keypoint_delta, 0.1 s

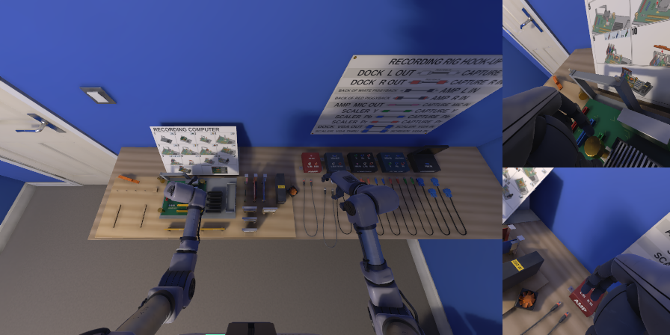R 331 680 212, 0 100 0, -26 0 97, 62, tips 15 8 124, 24 85 125, 5 85 125, -11 40 66, -27 38 59. L -360 842 241, 1 100 0, 89 -1 -45, 17, tips 15 -24 125, 22 -69 126, 5 -43 73, -11 -40 65, -27 -37 59. Base. Head 0 66. Camera 926, 0 91 41, 100 0 0

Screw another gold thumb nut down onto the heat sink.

R500500500498500504501500496t500500500i500500500m500500500r500500500l500500500 L503499501494500518502500481t500494500i499505500m500499501r500500500l500500501 B500500500
